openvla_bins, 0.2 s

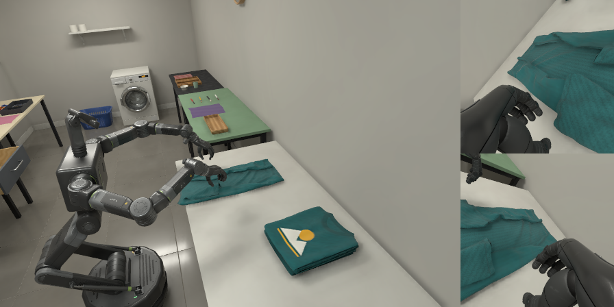R -76 150 1470, 18 78 60, 65 -55 52, 40, tips 15 20 124, 21 74 125, 4 75 125, -13 75 121, -28 76 109. L -159 28 1822, 12 87 49, -98 3 19, 36, tips 15 -21 124, 21 -73 125, 4 -72 125, -12 -73 122, -27 -75 109. Base. Camera 1817, -7 -86 -50

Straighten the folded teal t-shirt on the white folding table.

128 128 128 128 128 128 105 128 128 128 128 128 128 128 128 128 128 128 128 128 128 128 132 134 129 127 107 117 96 128 128 128 128 128 128 128 128 128 128 128 128 128 128 128 128 128 128
